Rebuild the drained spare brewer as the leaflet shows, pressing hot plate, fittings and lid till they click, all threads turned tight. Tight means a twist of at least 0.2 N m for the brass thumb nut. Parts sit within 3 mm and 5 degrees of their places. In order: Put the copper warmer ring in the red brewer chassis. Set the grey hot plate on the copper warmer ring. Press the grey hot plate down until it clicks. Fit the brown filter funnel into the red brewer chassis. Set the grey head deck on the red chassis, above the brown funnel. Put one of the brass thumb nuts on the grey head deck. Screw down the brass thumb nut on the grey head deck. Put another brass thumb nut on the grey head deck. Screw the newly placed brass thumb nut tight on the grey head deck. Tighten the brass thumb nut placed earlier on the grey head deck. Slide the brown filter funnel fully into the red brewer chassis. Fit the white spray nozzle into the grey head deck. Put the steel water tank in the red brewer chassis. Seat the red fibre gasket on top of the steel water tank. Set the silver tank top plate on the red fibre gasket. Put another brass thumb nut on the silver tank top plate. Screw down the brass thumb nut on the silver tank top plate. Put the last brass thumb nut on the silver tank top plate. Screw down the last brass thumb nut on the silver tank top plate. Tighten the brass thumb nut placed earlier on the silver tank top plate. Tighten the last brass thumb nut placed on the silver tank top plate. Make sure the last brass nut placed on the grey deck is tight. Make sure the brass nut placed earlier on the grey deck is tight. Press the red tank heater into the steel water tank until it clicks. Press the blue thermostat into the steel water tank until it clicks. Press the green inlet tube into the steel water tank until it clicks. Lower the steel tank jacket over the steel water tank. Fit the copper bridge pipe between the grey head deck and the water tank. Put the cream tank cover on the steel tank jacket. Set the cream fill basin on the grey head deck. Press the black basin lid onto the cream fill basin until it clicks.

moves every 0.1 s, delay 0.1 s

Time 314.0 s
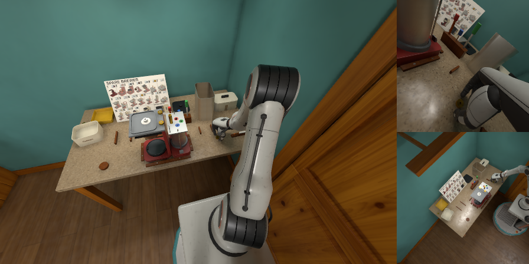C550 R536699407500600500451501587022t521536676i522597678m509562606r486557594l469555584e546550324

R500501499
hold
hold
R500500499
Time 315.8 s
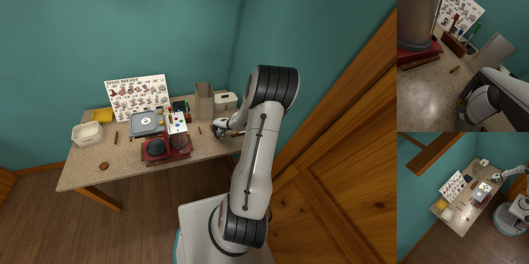C550 R536700407500600500451500587010t521544677i523587679m508562606r486557594l469555584e546551324

Rt501513497i501490497r500500496
Ri501490497m501500495r500500496l501501496
R500501500m500500496r500500496l501501497
Rm500500496r500501496l501501497
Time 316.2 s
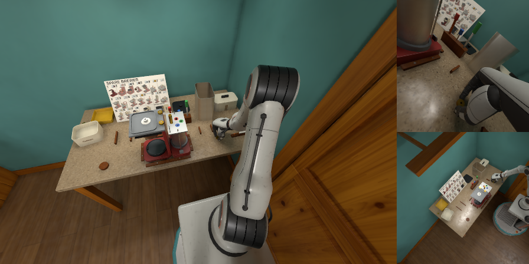C550 R537700407500600500451500587008t521545676i522586678m509563600r486557589l470556580e546551324

Rm500500496r500501496l500501497
hold
Rm500500496r499501496l500501497
hold
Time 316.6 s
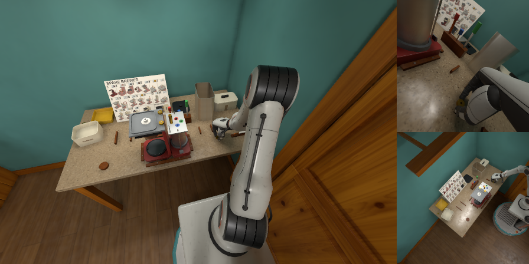C550 R537701407500600500451500587008t521545676i522586678m509563595r486558584l470558576e546551324

R500499499m500500496r499501497l500501497
R500495499
R499488499501501500500m500501497r500502498
R497478498501502500500
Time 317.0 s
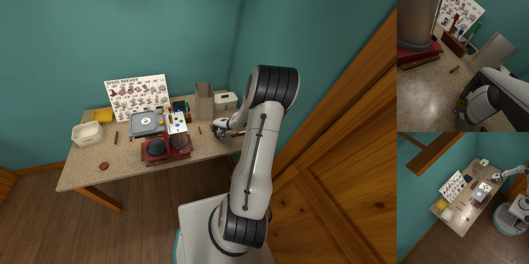C550 R537700407500600500451501587008t521545676i522586678m509563591r486559580l469559573e546551324

R493467496500503500500
R488458493499504500500
R484453491499505500500
R481450490500507500500
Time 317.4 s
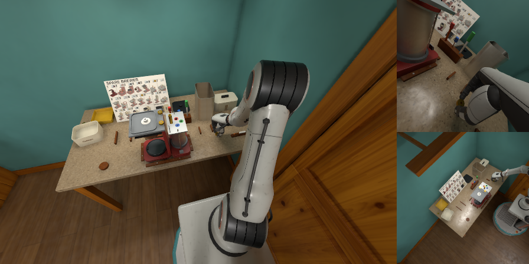C550 R533687406500600500455500589009t521545676i522586678m509564589r486560579l469559572e542543314

R480450489500507500500
R481454489499507500500
R483457491499506500500
R484458491499506500500
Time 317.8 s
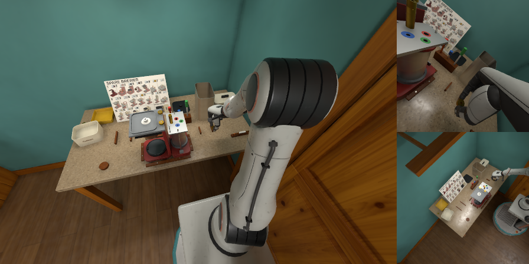C550 R525666401500600501465499594009t521545676i522586678m509564589r486560579l469559572e537534295

R483458491499506500500
R482459490499507500500
R481460490499507500500
R478464489499508500500
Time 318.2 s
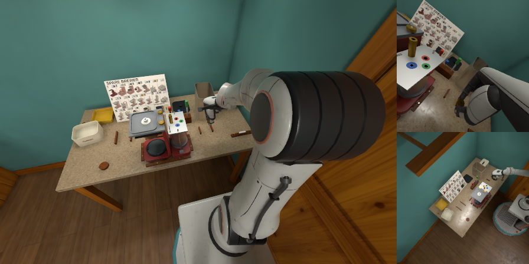C550 R519650398500600501473499596009t521545676i522586678m509564589r486560579l469559572e534531278

R475472487499509500500
R473480486499510500500
R471487485499510500500
R470494485499511500500t500512496r499501500
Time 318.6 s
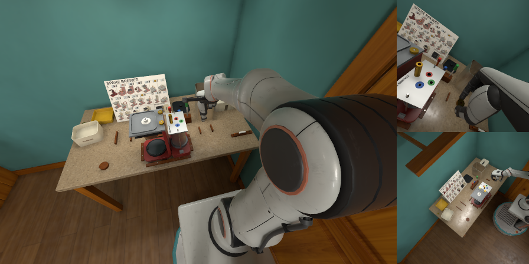C550 R507636392500600500487500599009t521545676i522586678m509564589r486560579l469559572e535530267

R470498485499511500500
R467499483500512500500
R461500480500515500500
R459502479500516500500
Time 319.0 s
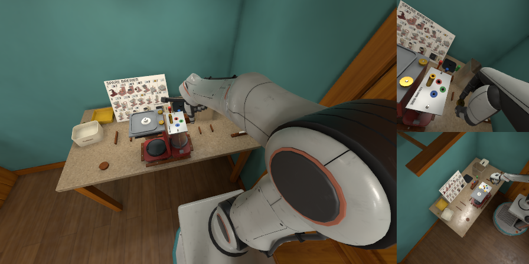C550 R494634385500600500505500600008t521546676i522587678m509564589r485561580l469559572e536530265

R463505482499514500500
R472507486499510500500
R483508491499506500500
R492507495
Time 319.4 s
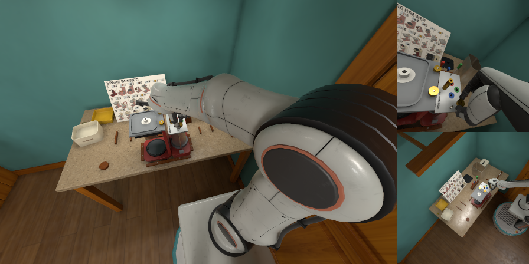C550 R478636377500600501525499597008t521546676i522587678m509564589r485561580l469559572e534530270

hold
hold
hold
hold
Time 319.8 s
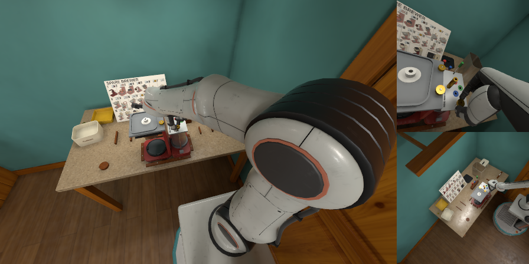C550 R476638376500600501527499596008t521546676i522587678m509564589r485561580l469559572e532530271

hold
hold
R502500500
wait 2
R501499500500501500500
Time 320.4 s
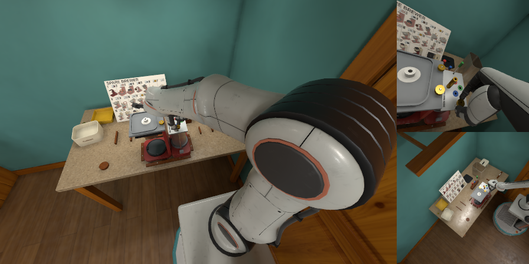C550 R476638376500600500527500596008t521546676i522587678m509564589r485561580l469559572e532530271

hold
hold
R500500499
R499501499
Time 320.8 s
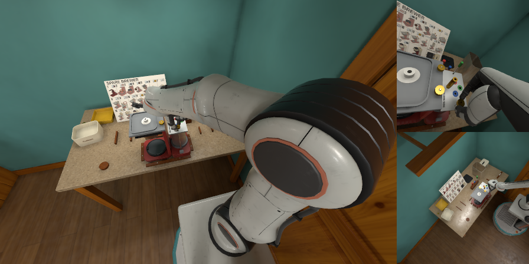C550 R476638376500600500528500596008t521546676i522587678m509564589r485561580l469559572e532530272

R499503499501500499500
R500504500t499511498i502488497
R501505500
R501505500
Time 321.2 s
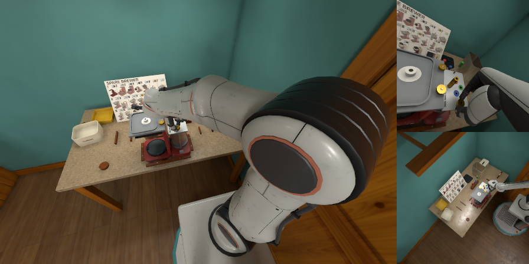C550 R475639376501600501528499596008t520546676i522587678m509564589r485561580l469559572e531530272

R501504499
R501504499
R501504500t502512496
R501505500
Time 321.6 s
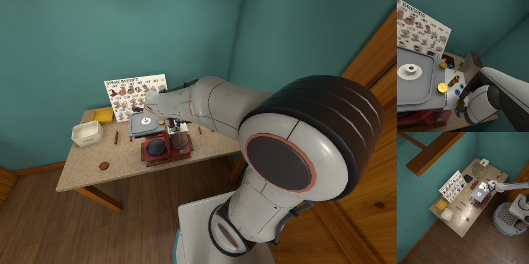C550 R475642376501600501528499596008t520546677i522587678m509564589r485561580l469559572e531530273

R501504500
R501499500
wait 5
Rt501511497i501490497
Rt500505499i500496499
Rt500499500i500501500
Rt500499500
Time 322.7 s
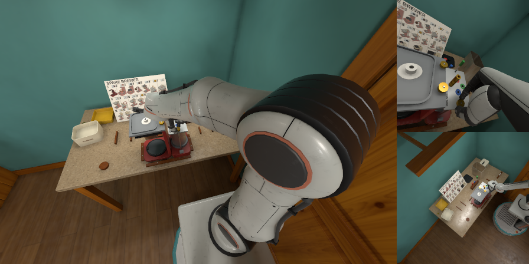C550 R475642376501600501528499596010t520544676i522587678m509564589r485561580l469559572e530530274

Rt500499500i500501500
R501500499t500498500i500502500
Rt500496500i500504500
Rt501495500i500505500m500498507r500499502l501498505
Rt501498500i499504500m500499506r500497509l500498505
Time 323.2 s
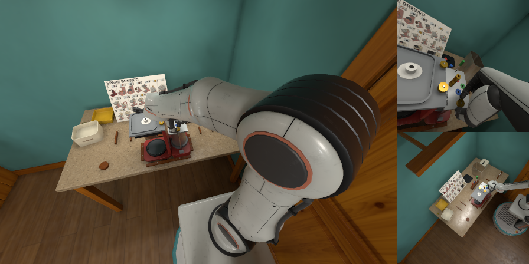C550 R475643376501600501528499596016t520540676i522591678m509564589r485561580l469559572e530530274

Rm500499510r501498506l500498508
hold
R502499499m499501505r500500503l501501504
R502498499499500501500m499500503l501500502
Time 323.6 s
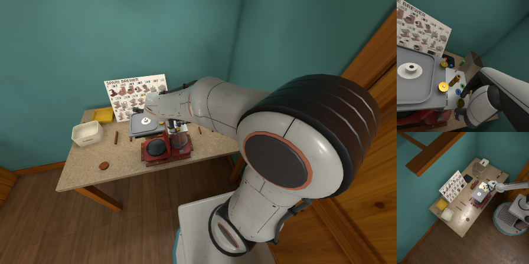C550 R475643376501600501528499596018t521539676i521594678m509562600r486558587l469556581e530530274

R502498499m499500503r500500503l501500502
Rm500500503r500500503
R501500499m500500503r500500503l501499501
Rl500499501
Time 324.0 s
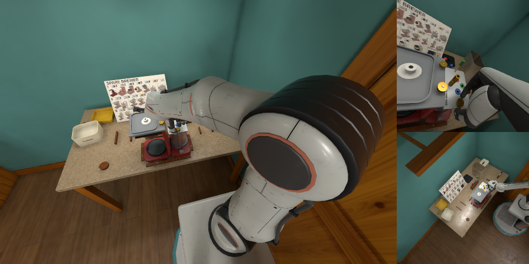C550 R476642376500600500528500596018t521539676i521595678m509562603r486558591l469557583e531530273

Rr500499502l500499501
R505499498
R511500497
R514500501l501500500
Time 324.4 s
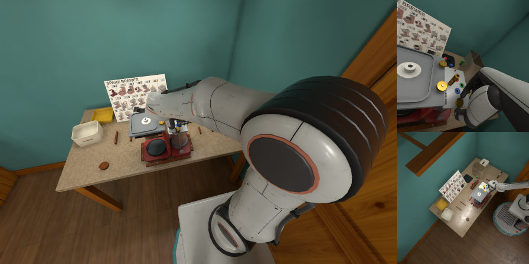C550 R477642375500600500528500596018t521539676i521595678m509562605r486557594l469555584e531530273

R513499508
R503499510
R489499508
R479499507
